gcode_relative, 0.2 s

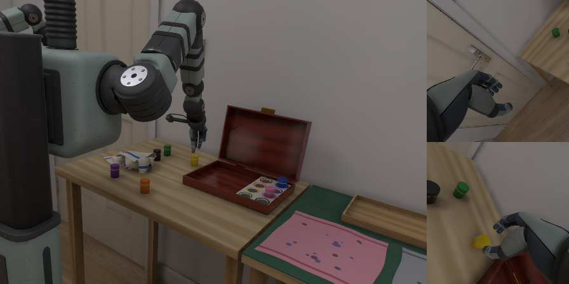R 534 -109 73, 1 -1 -100, 98 22 1, 40, tips 12 13 104, 20 65 105, 5 66 105, -9 34 55. L 439 384 259, 0 0 -100, -98 20 0, 36, tips 13 -15 104, 18 -64 105, 4 -64 105, -10 -64 102. Base. Camera -525 -651 470, 87 39 -30, 43 -90 8

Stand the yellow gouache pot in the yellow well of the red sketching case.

T1 G91 G1 X0.3 Y1.4 Z-5.5 A0.0 B0.0 C0.0 S40.4
T2 G91 G1 X0.0 Y0.0 Z0.0 A0.0 B0.0 C0.0 S36.8
